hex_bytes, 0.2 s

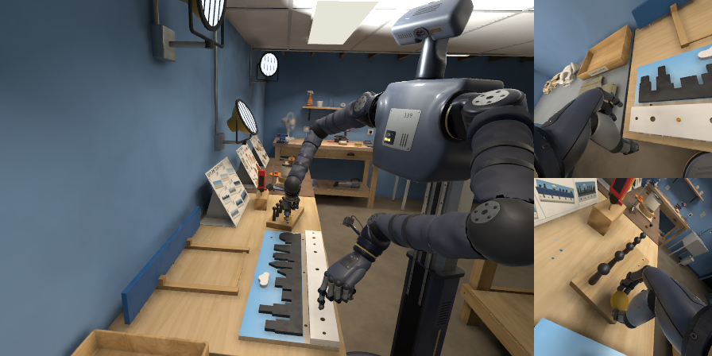R 120 549 1276, 0 100 0, 11 0 99, 33, tips 15 21 124, 24 68 125, 6 70 125, -10 41 57, -22 41 51. L 196 491 610, 0 100 0, 91 0 42, 52, tips 15 -1 125, 15 -92 126, 6 -44 74, -10 -40 66, -22 -39 60. Base. Camera 614, 1 27 96, 100 -4 0

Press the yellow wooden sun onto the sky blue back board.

8786867B87FE7E8785D0380080D7FA800800800800800800800800800800800800800800800800800800781800800800800800800800800800800800800800800800800800800
